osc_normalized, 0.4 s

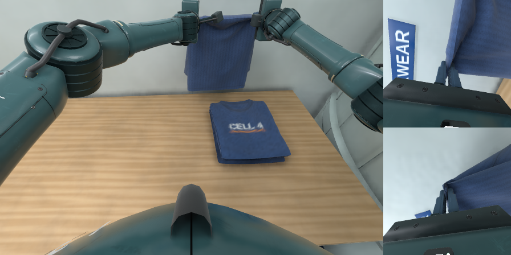R 824 -232 1224, 98 5 -20, -20 -1 -98, 7. L 808 -8 1223, 97 -12 -20, -20 2 -98, 7. Base. Head 0 48. Camera 108 0 1431, 67 0 -74, 0 -100 0

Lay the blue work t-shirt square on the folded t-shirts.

[0.000, 0.000, 0.000, 0.000, 0.000, 0.000, 0.89, 0.000, 0.000, 0.000, 0.000, 0.000, 0.000, 0.91, 0.011, -0.376, 0.000, 0.000, 0.000]
